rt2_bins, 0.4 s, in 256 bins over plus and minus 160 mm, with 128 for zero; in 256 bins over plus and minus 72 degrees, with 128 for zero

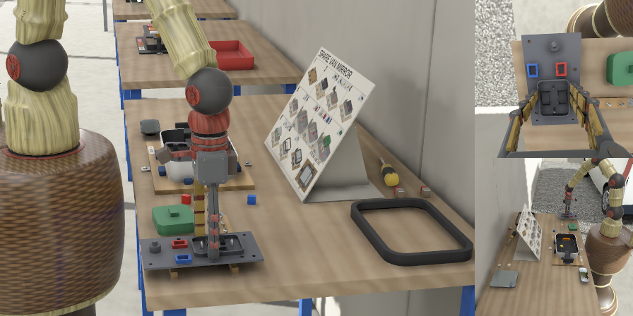R 168 -510 53, 0 0 -100, 37 93 0, 71. Base. Camera -467 -1617 658, 50 80 -33, 85 -53 1

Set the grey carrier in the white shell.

0 149 171 153 128 128 146 136 128 128 128
